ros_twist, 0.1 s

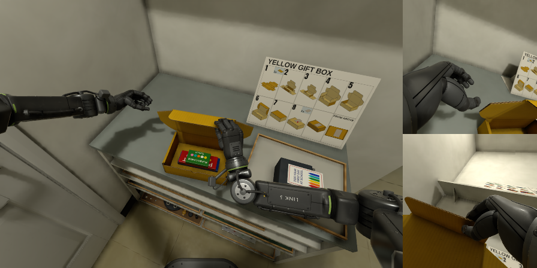R 503 -49 994, 91 33 -24, 27 -6 96, 5, tips 14 32 103, 18 50 105, 5 49 105, -11 49 103, -23 48 93. L 636 201 963, -1 -86 -50, -100 1 0, 29, tips 13 -20 104, 17 -61 105, 3 -63 105, -10 -64 102, -23 -66 92. Base. Camera 129 1 1420, 63 0 -78, 0 -100 0

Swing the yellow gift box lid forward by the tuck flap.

right_twist: {linear: {x: 0.000, y: -0.100, z: 0.021}, angular: {x: 0.37, y: 0.53, z: 0.09}}
right_gripper: {position: 0.034}
right_thumb: {thumb_x: -0.001, thumb_y: -0.051, thumb_z: 0.005}
right_index: {index_x: -0.001, index_y: 0.074, index_z: -0.006}
right_middle: {middle_x: -0.008, middle_y: 0.075, middle_z: -0.005}
right_ring: {ring_x: 0.000, ring_y: 0.088, ring_z: -0.015}
right_little: {little_x: 0.009, little_y: 0.061, little_z: -0.009}
left_twist: {linear: {x: 0.003, y: -0.002, z: -0.002}, angular: {x: 0.00, y: 0.00, z: 0.00}}
left_gripper: {position: 0.035}
left_thumb: {thumb_x: 0.000, thumb_y: 0.000, thumb_z: 0.000}
left_index: {index_x: 0.000, index_y: 0.000, index_z: 0.000}
left_middle: {middle_x: 0.000, middle_y: 0.000, middle_z: 0.000}
left_ring: {ring_x: 0.000, ring_y: 0.000, ring_z: 0.000}
left_little: {little_x: 0.000, little_y: 0.000, little_z: 0.000}
cmd_vel: {linear: {x: 0.000, y: 0.000}, angular: {z: 0.00}}
